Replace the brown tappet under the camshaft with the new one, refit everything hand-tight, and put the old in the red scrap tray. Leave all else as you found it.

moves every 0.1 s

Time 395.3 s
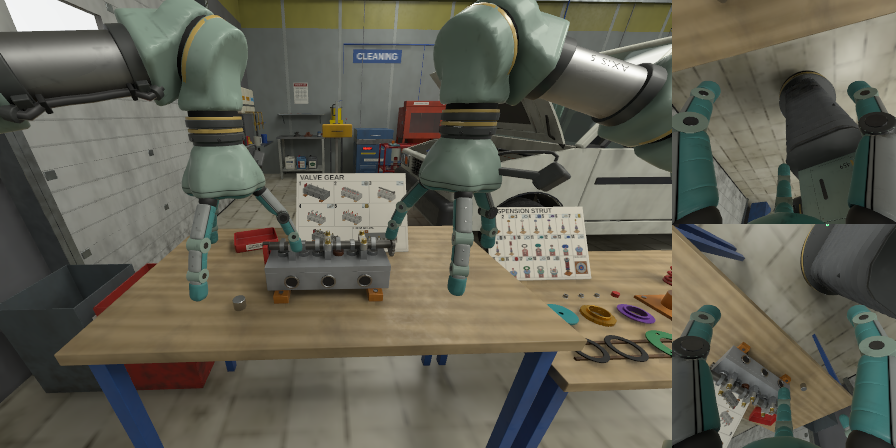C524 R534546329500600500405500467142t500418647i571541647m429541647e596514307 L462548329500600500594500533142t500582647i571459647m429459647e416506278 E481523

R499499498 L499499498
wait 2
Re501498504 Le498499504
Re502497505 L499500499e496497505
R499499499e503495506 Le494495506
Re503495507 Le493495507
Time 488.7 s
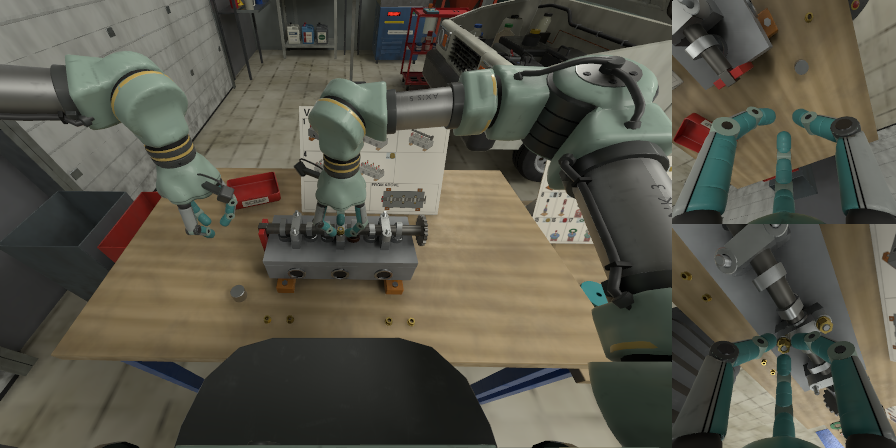C548 R499603337500600500592499539021t500481647i516509646m484509647e567535321 L437595331500600500499500400024t500520647i517490647m483490647e381520290 E500548

R501499499500569501500
R502499499500569501500
R502499499500569500500e500516503
R501499499500569500500
R501499498500569500500
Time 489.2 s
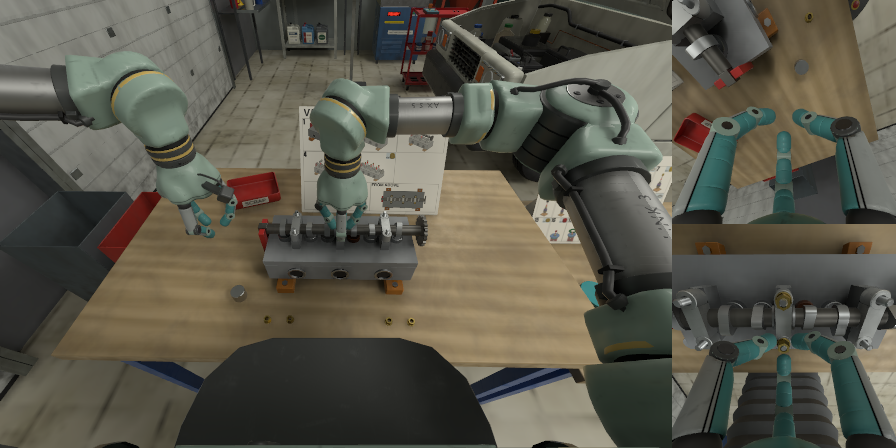C548 R499603337500600500580500440021t500481647i516509646m484509647e568541322 L437595331500600500499500400024t500520647i517490647m483490647e381520290 E500548

R501499499500570500500
R501499499500570500500
R501499499500569500500
R501499498500569500500
R501498498500569500500e497519502
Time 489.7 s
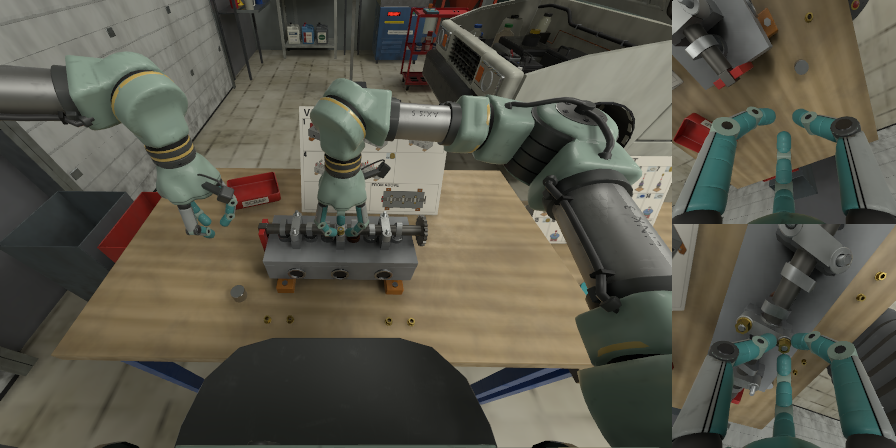C548 R499603337500600500489500401021t500481647i516509646m484509647e569547323 L437595331500600500499500400024t500520647i517490647m483490647e381521290 E500548

R501499498500569500500
R501499499500569500500
R501499499500569500500
R501499499500569500500
R501499499500569500500
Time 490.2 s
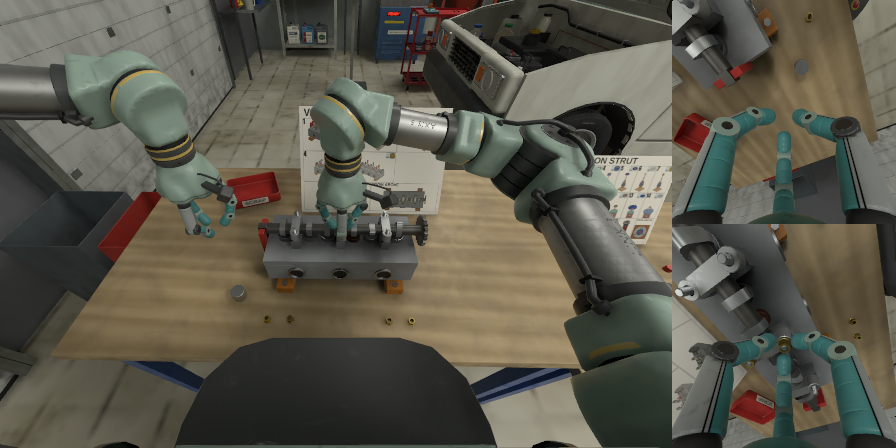C548 R499603337500600500409500459021t500481647i516509646m484509647e568555324 L437595331500600500499500400024t500520647i517490647m483490647e381520290 E500548

R501499499500565500500
R501499499500546500500
R501499499500524500500
Re498507500
hold
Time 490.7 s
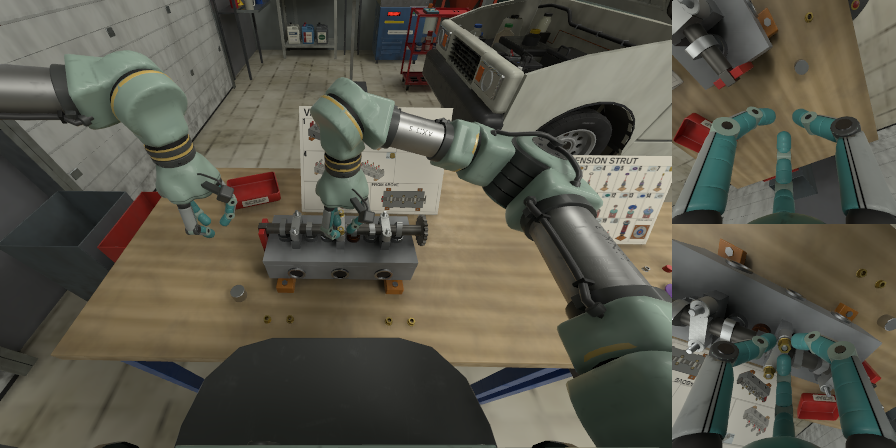C548 R499603337500600500400500510021t500481647i516509646m484509647e567560324 L437595331500600500499500400024t500520647i517490647m483490647e381520290 E500548

hold
hold
R500498498501503500500t500505500i497499501m504498500
R500499498501504500500t500506500i496498501m505497500
R500499498500497500500t500506500i496498500m505497500
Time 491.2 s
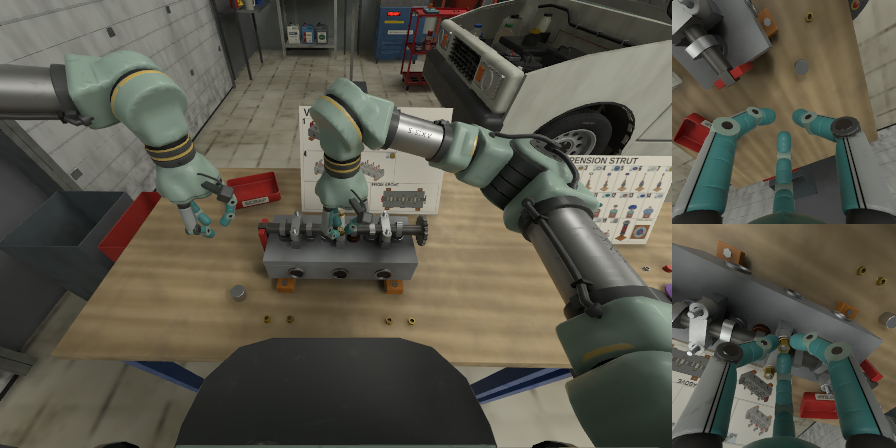C548 R499603337500600501401500513013t500486647i514508647m488507647e566560324 L437594331500600500499500400024t500520647i517490647m483490647e381520290 E500548

R501499499500485500500t500506500i494497500m505497500
R501499499500468500500t500501499i494497499m501499499
R501499499500455500500
R501499499500444500500t500506497i495497496m507497496
R501499499500438500500t500510496i493495494m512495494
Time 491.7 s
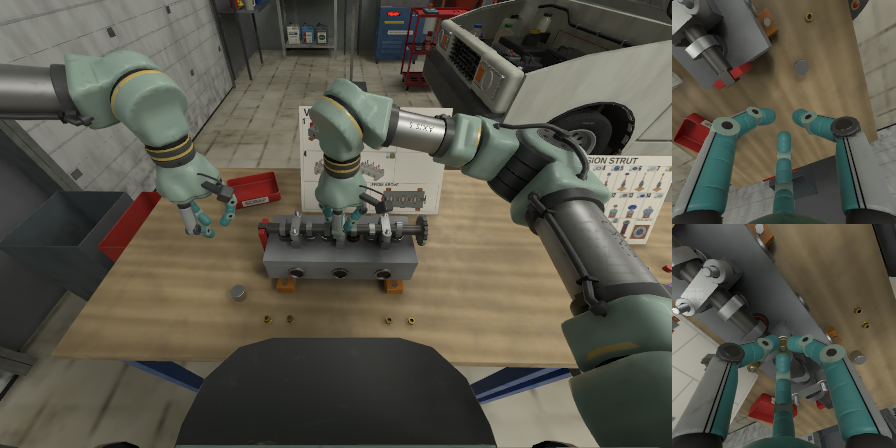C548 R499603337500600500410500457009t500487647i510507647m488506647e567556324 L437594331500600500499500400024t500520647i517490647m483490647e381520290 E500548

R501498500500435500500t500511496i492494494m513494494
R501498499500434500500i490493494
R501498499500434500500t500511495i488492493m513492493
R501498498500434500500i487492493
R501498498500433500500e500487499
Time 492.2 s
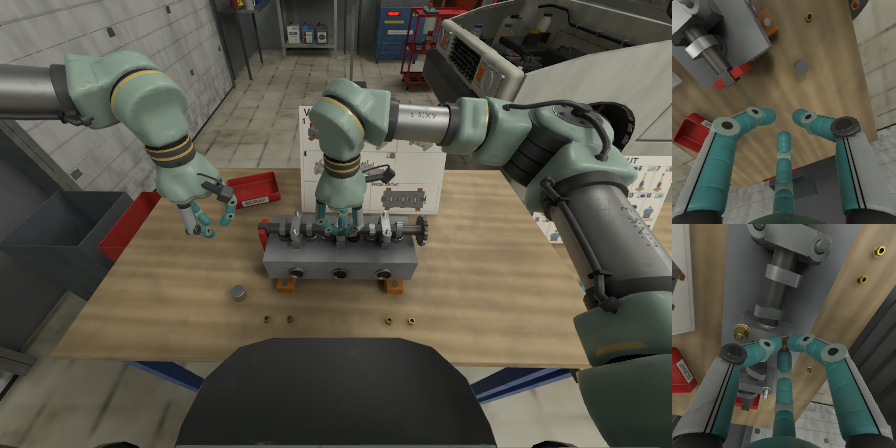C548 R499603337500600500487500401008t500488647i511506646m490506647e568548323 L437595331500600500499500400024t500520647i517490647m483490647e381520290 E500548

R501498499500433500500
R501498499500433500500
R501498499500434500500
R501498499500434500500
R501498499500434500500
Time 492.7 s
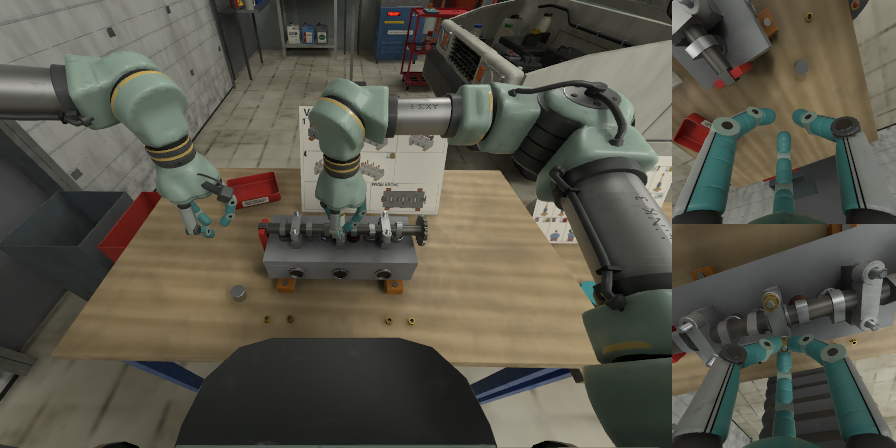C548 R499603337500600500576500436008t500488647i510506647m490506647e568542323 L437595331500600500499500400024t500520647i517490647m483490647e381520290 E500548

R501498499500433500500
R501498499500433500500
R501498499500433500500
R501498499500433500500
R501498499500433500500
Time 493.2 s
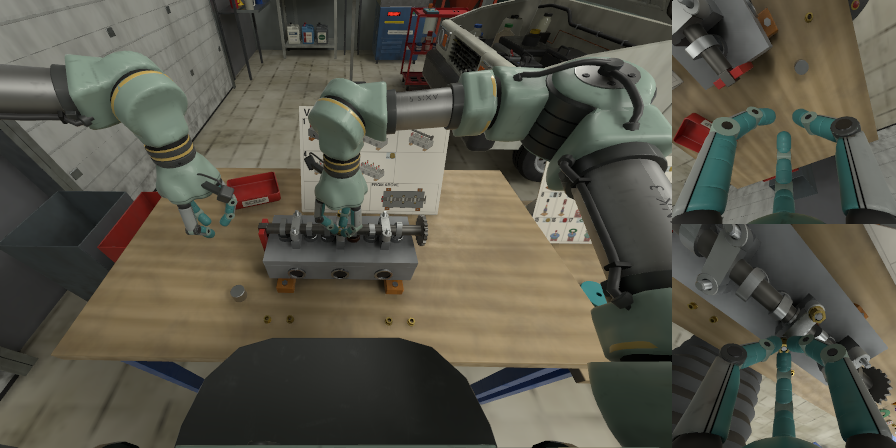C548 R499603337500600500595499530008t500488647i510506647m489506647e567536322 L437595331500600500499500400024t500520647i517490647m483490647e381520290 E500548

R501498499500434500500e499494499
R501498499500434500500
R501498499500434500500
R501498499500433500500
R501498499500433500500
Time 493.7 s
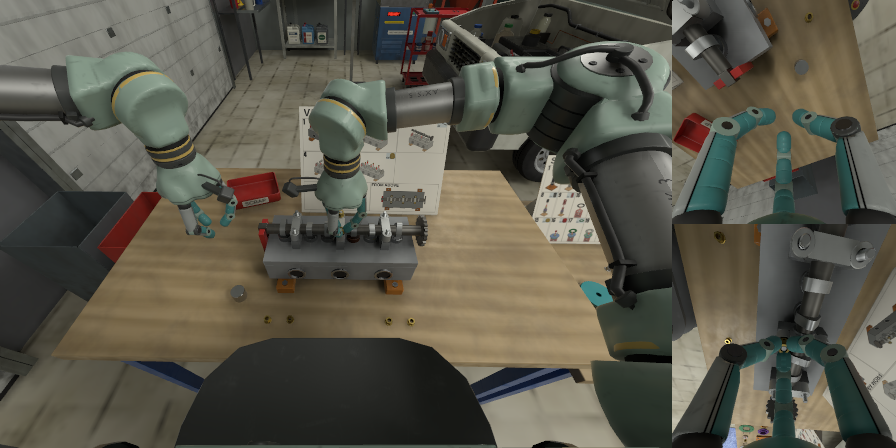C548 R499603337500600500527500596008t500488647i510506647m489506647e567532321 L437595331500600500499500400024t500520647i517490647m483490647e381521290 E500548

R501498499500433500500
R501498499500437500500
R501498499500455500500
hold
hold
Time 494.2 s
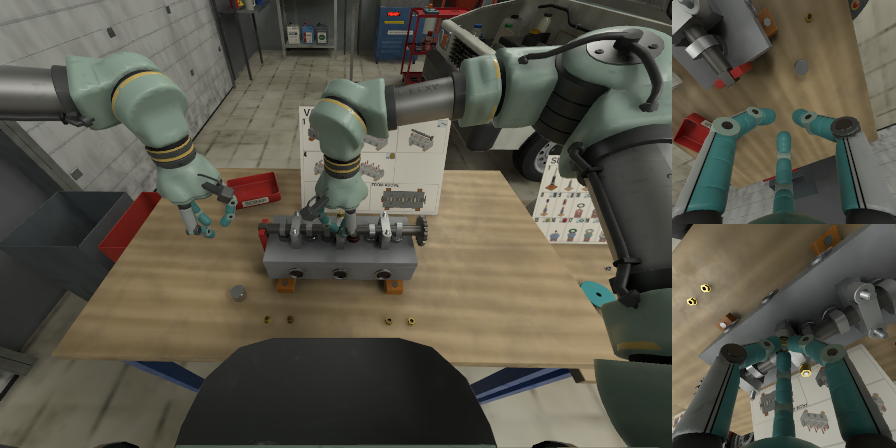C548 R499603337500600500459500591008t500488647i510506647m489506647e566529320 L437595331500600500499500400024t500520647i517490647m483490647e381521290 E500548

Rt500508496i492494495m510494494
hold
Rt500506497i494495496m508495496
R501499499500503500500t500502499i498499499m503498499
R501499499500507500500t500499500i500501500m499500500
R501499499500516500500t500498500i501501500m498501500
R501499498500526500500t500497500i502502500m497502500
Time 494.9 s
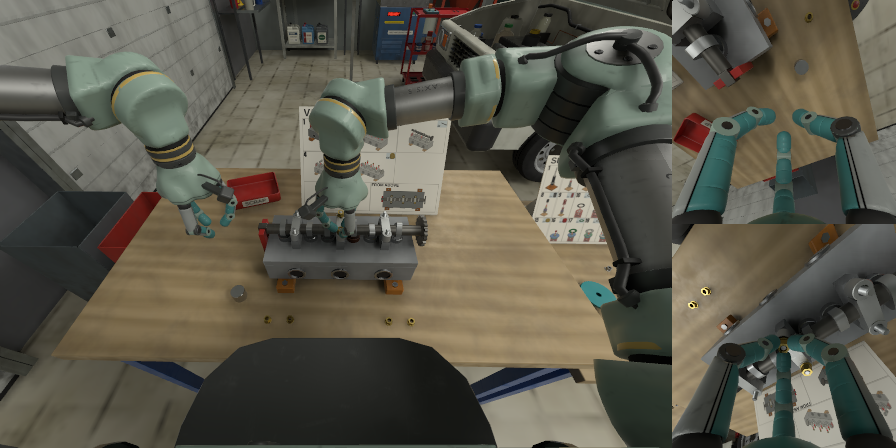C548 R499603337500600500466500594012t500486648i512507647m488507647e566529320 L437595331500600500499500400024t500520647i517490647m483490647e381521290 E500548

R501499498500542500500t500497500i504502500m496502500
R501499498500555500500t500496499i504502499m496503499
R501499499500565501500i503502500m497502499
R501498499501568501500e503513503
R502499499501569500500
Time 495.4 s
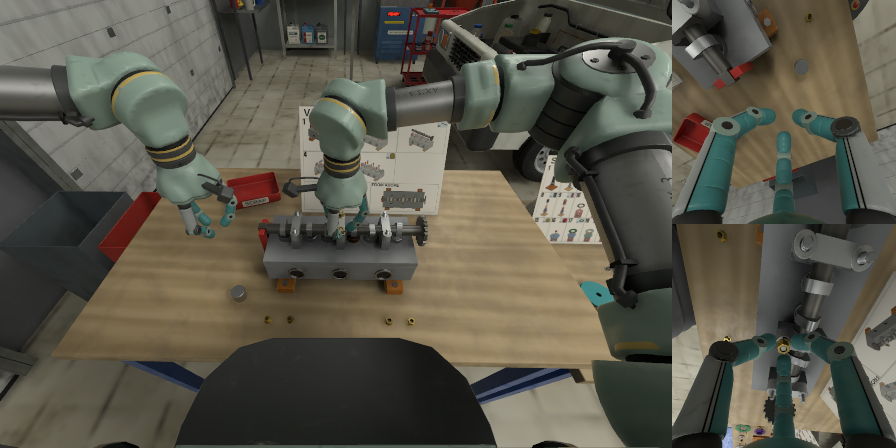C548 R499603337500600500543500590021t500481647i516509647m484509646e567532321 L437595331500600500499500400024t500520647i517490647m483490647e381521290 E500548

R501499498500569500500
R501499499500569500500
R501499499500569501500m501500500
R501499499500569500500
R501499498500569500500
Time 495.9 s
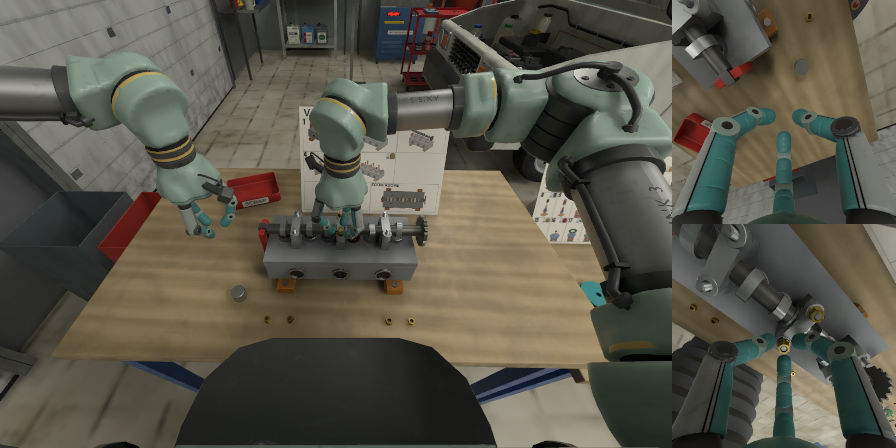C548 R499603337500600500600500509021t500481647i516509647m484510646e568537322 L437595331500600500499500400024t500520647i517490647m483490647e381521290 E500548

R501499498500570500500
R501498499501570500500e500517503
R501499499501569500500
R501499499500569500500
R501499499500569500500
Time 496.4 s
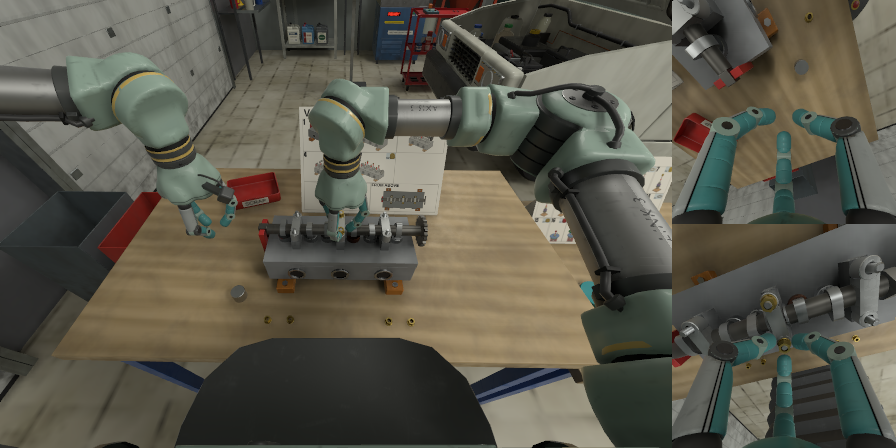C548 R499603337500600500558500418021t500481647i516509647m484509646e568543323 L437595331500600500499500400024t500520647i517490647m483490647e381521290 E500548

R502499499500569500500
R501499498500569500500
R501499498501569500500
R501499499501569500500
R501499499501569500500
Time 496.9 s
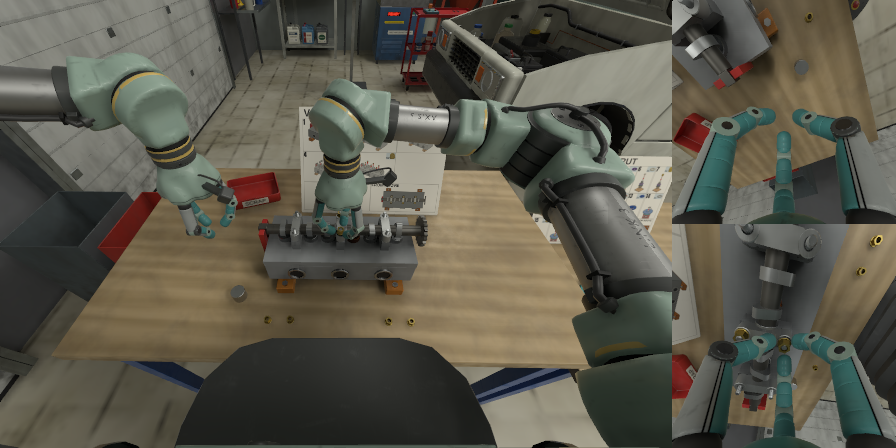C548 R499603337500600500459501409021t500481647i516509647m484509646e568550323 L437595331500600500499500400024t500520647i517490647m483490647e381521290 E500548

R501499499500569501500
R501499499500569501500e497522501 Le502501502
R501499499500569500500
R501499499500566500500
R501498498500546500500
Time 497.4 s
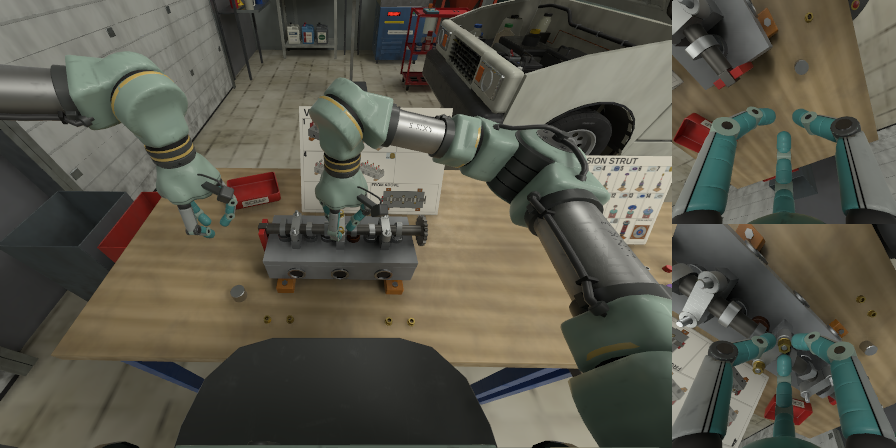C548 R499603337500600500402500479021t500481647i516509647m484510646e567558324 L437595331500600500499500400024t500520647i517490647m483490647e381520290 E500548

R501498498500524500500
hold
R501499499
hold
R501499499500500500500t500504500i496498500m503498500
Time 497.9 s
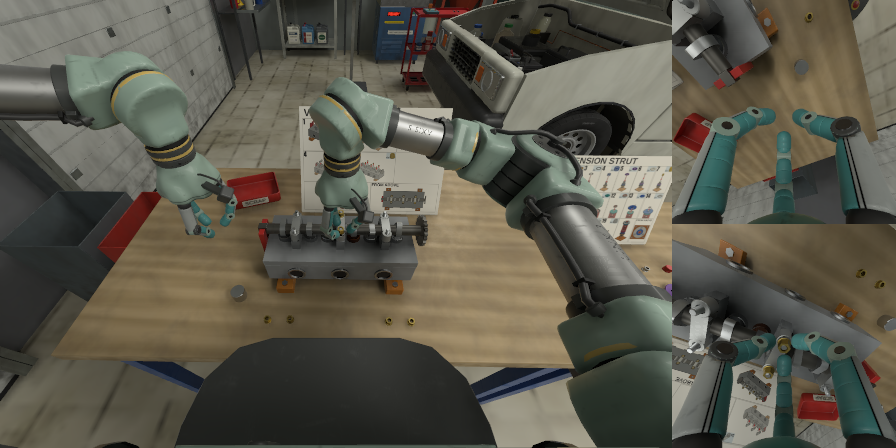C548 R499603337500600500400500510021t500481647i516509647m484509646e567559324 L437595331500600500499500400024t500520647i517490647m483490647e381520290 E500548

R501500499500505500500t500505500i496497500m504497500
R501500499500508500500t500505500i495497500
R501500499501500500500t500505500i495497500m504497500
R501499499501486501500t500505500i495497500m504498500
R501499499500468500500t500500499i500500499m504498500
